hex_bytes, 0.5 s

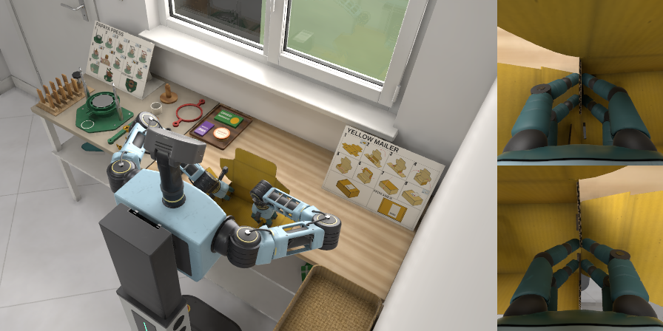R 105 1438 1067, 10 98 16, 86 0 -52, 0, tips 18 -7 132, 19 9 132, -19 8 132, -19 -9 132. L -54 1443 1215, 33 81 48, 83 0 -56, 0, tips 18 7 131, 19 -7 131, -19 -6 130, -19 7 130. Base. Camera 1492, 2 72 69, 100 -3 0

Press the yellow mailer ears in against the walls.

8488048AF8059C5801FFF8008867B38007227838007237788008C5786800800800800800800FFF800800800800800800800800800800800800800800800
